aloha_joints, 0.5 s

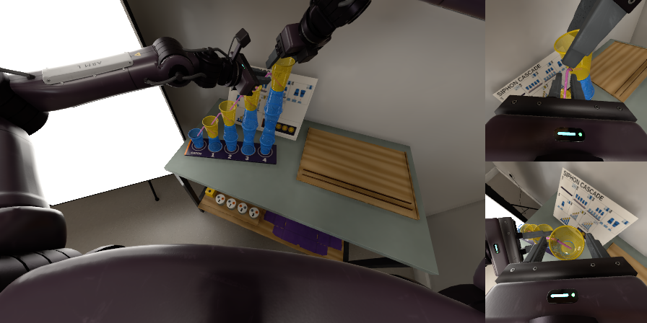R joints 126 32 -105 89 -58 9 -54, 642 -63 1196, 57 32 -75, 48 -88 0, 77. L joints 101 43 -98 101 -21 -4 -101, 642 -16 1145, 60 -70 -38, -80 -50 -33, 16. Torso joints 719. Base. Camera 128 7 1419, 56 5 -83, 9 -100 0
[1.771, 0.746, -1.714, 1.757, -0.374, -0.073, -1.759, 0.15, 2.196, 0.562, -1.832, 1.562, -1.019, 0.150, -0.947, 0.70, 0.719, 0.000, 0.000, 0.000]

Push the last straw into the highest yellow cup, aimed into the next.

[1.780, 0.780, -1.709, 1.791, -0.384, -0.072, -1.756, 0.15, 2.224, 0.582, -1.818, 1.584, -1.048, 0.166, -0.942, 0.70, 0.719, 0.000, 0.000, 0.000]
